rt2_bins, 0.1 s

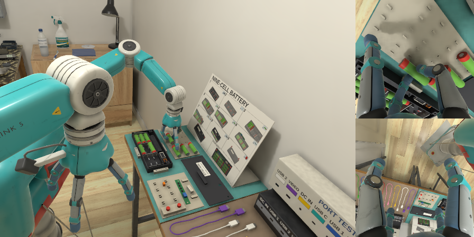R 345 -238 329, 0 0 -100, 0 100 0, 126, tips 0 -73 123, 72 0 123, 0 72 123, -72 0 123. L 466 353 35, 0 0 -100, 91 42 0, 13, tips 0 13 122, 84 0 118, 0 -13 122, -86 0 116. Base. Camera 484 -544 699, 1 85 -53, 99 6 11

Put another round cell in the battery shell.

0 128 128 128 128 128 128 0 128 128 128 128 128 128 128 128 128 128 128 128 125 125 132 128 128 104 255 128 128 128 128 128 128 128 128 128 129 128 128 128 128 128
